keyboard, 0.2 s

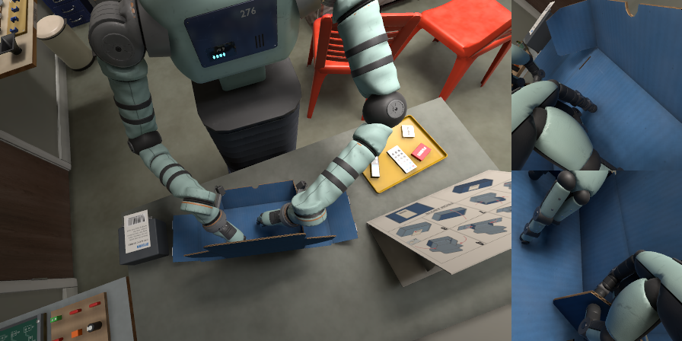R -143 758 72, -12 97 -20, 82 -2 -58, 0, tips 14 29 89, 16 42 89, 5 38 51. L -34 790 138, 0 100 0, 99 0 12, 55, tips 14 7 103, 14 -84 105, 5 -37 62. Base. Camera 803, -10 93 37, 99 11 0

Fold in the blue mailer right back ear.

R> d1 f1 index 0 1 1 L> r14 s1 x8 thumb -1 2 0 index 0 -2 0
